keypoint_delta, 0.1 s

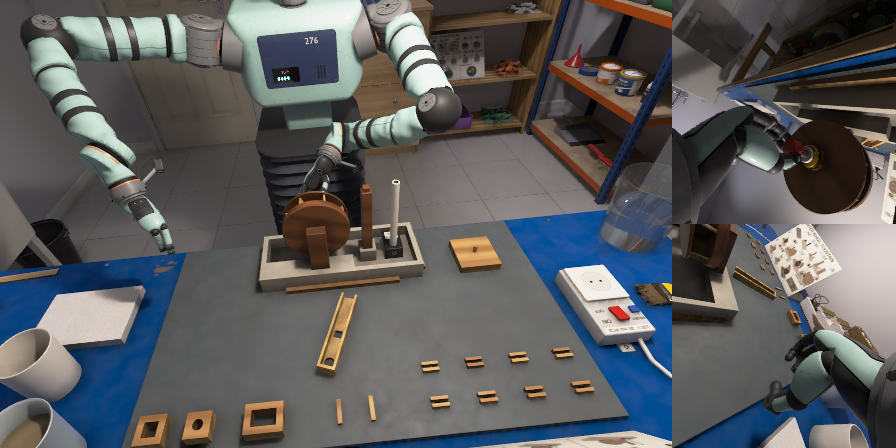R -382 500 530, 0 100 0, 63 0 -78, 21, tips 13 16 91, 14 62 91, 5 37 62. L -86 518 689, 7 -1 -100, 87 -50 6, 15, tips 14 -26 104, 18 -54 105, 4 -52 105. Base. Camera 650, -5 66 75, 100 7 0

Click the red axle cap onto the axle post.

R500500500497500503503500496t500500500m500500500 L500500498488507500513493502t502492498i499507498m500502499
